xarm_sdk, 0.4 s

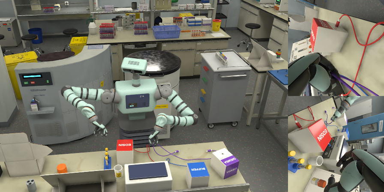R 418 -300 251, 45 -16 -88, 34 94 0, 19, tips 14 17 90, 14 62 92, 5 36 62. L 421 82 123, 49 18 -86, -11 98 14, 0, tips 10 -44 87, 18 -33 87, 6 -38 52. Base. Camera 1918 -198 1427, -86 12 -50, 14 99 -1
right.set_servo_cartesian([418.0, -300.1, 250.8, 179.8, 28.3, 160.2])
right.set_gripper_position(200)
right.move_thumb(14.2, 17.5, 90.4)
right.move_index(13.6, 61.6, 91.6)
right.move_middle(5.3, 36.5, 62.4)
left.set_servo_cartesian([420.5, 81.5, 123.3, 170.6, 29.9, -178.2])
left.set_gripper_position(0)
left.move_thumb(10.3, -43.6, 86.9)
left.move_index(17.7, -33.5, 86.7)
left.move_middle(5.7, -37.9, 52.3)
base.move(0.0, 0.0, 0.0)

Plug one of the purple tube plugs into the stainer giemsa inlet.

right.set_servo_cartesian([418.2, -300.3, 250.7, 179.8, 28.3, 160.2])
right.move_thumb(14.2, 17.4, 90.4)
right.move_index(13.5, 61.9, 91.6)
left.set_servo_cartesian([421.5, 70.8, 107.9, 170.6, 29.9, -178.2])
left.move_thumb(19.3, -59.3, 73.3)
left.move_index(20.9, -21.3, 74.9)
left.move_middle(5.7, -38.4, 52.2)
base.move(0.0, -0.2, 0.0)
